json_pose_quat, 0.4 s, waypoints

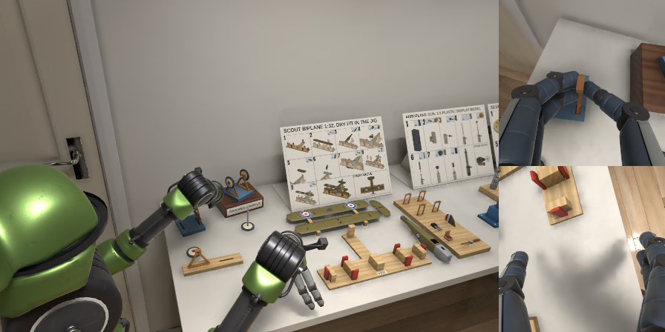R 563 -380 84, 45 -24 -86, -77 -60 -23, 126, tips 0 -75 146, 12 74 147, -12 74 147. L 671 35 86, 32 63 -71, 88 -48 -4, 1, tips 0 8 145, 12 -11 146, -12 -9 146. Base. Camera -68 -562 728, 77 43 -47, 49 -87 2
{"right": {"position": [0.563, -0.380, 0.084], "rotation": [0.000, 0.854, -0.449, 0.262], "gripper": 0.126, "thumb": [0.000, -0.075, 0.146], "index": [0.012, 0.074, 0.147], "middle": [-0.012, 0.074, 0.147]}, "left": {"position": [0.671, 0.035, 0.086], "rotation": [0.209, -0.799, -0.464, -0.320], "gripper": 0.001, "thumb": [0.000, 0.008, 0.145], "index": [0.012, -0.011, 0.146], "middle": [-0.012, -0.009, 0.146]}, "base": [0.000, 0.000, 0.000]}

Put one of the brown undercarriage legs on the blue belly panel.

{"left": {"position": [0.672, 0.034, 0.077], "rotation": [0.211, -0.797, -0.467, -0.319], "gripper": 0.000, "thumb": [0.000, -0.008, 0.137], "index": [0.012, 0.005, 0.139], "middle": [-0.012, 0.004, 0.139]}}
